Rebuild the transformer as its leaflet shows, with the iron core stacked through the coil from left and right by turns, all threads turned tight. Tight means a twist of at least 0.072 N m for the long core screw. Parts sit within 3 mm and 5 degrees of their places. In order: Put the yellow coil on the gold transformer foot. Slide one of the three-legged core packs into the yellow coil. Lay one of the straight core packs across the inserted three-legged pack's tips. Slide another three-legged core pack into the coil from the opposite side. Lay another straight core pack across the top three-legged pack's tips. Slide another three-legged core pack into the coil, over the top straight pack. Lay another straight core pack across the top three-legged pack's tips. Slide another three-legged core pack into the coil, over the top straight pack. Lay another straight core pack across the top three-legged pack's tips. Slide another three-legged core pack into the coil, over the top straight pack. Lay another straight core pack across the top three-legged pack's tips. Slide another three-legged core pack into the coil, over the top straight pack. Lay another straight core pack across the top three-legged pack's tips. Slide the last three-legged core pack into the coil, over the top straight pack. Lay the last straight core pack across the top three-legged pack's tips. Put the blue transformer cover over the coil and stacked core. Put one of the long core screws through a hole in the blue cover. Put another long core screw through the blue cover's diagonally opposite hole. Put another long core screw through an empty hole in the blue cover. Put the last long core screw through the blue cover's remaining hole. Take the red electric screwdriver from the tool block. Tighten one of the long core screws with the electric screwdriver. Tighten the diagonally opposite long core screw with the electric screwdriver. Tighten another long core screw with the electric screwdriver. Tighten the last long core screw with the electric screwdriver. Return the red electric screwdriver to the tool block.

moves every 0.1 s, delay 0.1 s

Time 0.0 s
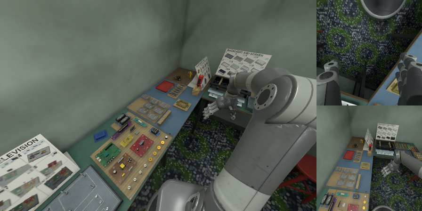C543 R603639371500600500402500520152t500408676i530590678m500590678r470590678e565536286

hold
Ri500503499r500503499
Ri500513494r500513494
Ri500520490r500520490
Ri500527483r500527483
Ri500521485r500521485
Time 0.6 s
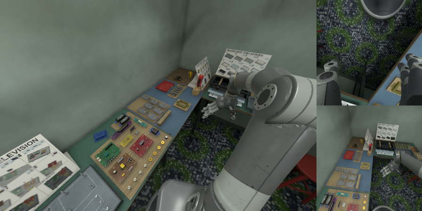C543 R603639371500600500402500520152t500407676i530611668m500590678r470611668e565536286

Ri500513490r500513490
Ri500507494r500507494
hold
Rt500501500m500499500
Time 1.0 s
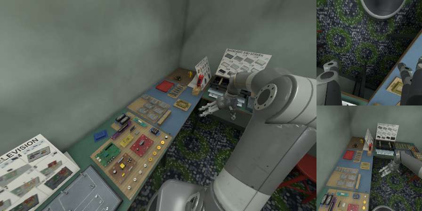C543 R603639371500600500402500520152t500407676i530623658m500590678r470623658e565536286

R500495500t500509500m500491500
R500486500t500512500i500502498m500488500r500502498
R500472500t500511499m500489499
R500458500t500509499m500490499
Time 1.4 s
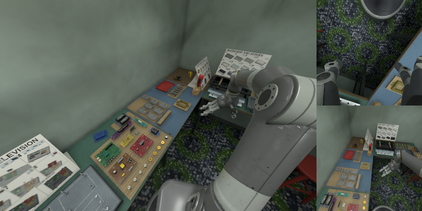C543 R603633371500600500402500520135t500419676i530622660m500578678r470622660e564535285

R500452500t500507500m500489500
R500456500t500507500m500488500
R500467500t500507500m500488500
R500479500t500507500m500488500
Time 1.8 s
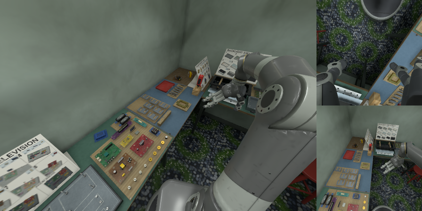C543 R603614371500600501402500520113t500427676i530622660m500563678r470622660e562533281

R500489500t500508500m500488500
Rt500508499m500488500
Rt500509499m500488500
Rt500509500m500490500
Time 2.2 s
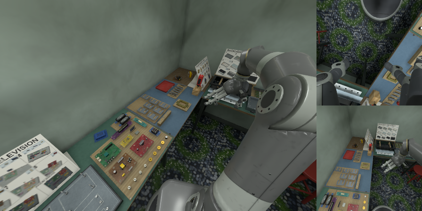C543 R603611371500600500402500520089t500436676i530622660m500549678r470622660e561533281

Rt500510500m500495500
Rt500510500m500497500 B501500497
Rt500510500m500498500 B503500488
Rt500511500 B506500475
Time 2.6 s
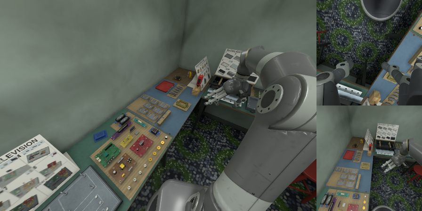C543 R603611371500600500402500520072t500447676i530622660m500543678r470622660e562533282

R502500500t500505500i500502498m500490499r500502498 B509500461
Ri500503497m500499500r500503497 B512499449
Rt500504500m500497500 B515499440
R501500499t500503500i500505496m500504500r500505496 B516499434
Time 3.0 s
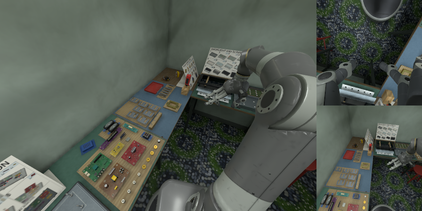C543 R604611371500600500402500520063t500453676i530621660m500539678r470621660e562533282

Rt500503500m500503500 B517499430
R501500499i500503497r500503497 B518499429
B517499431
B515499436
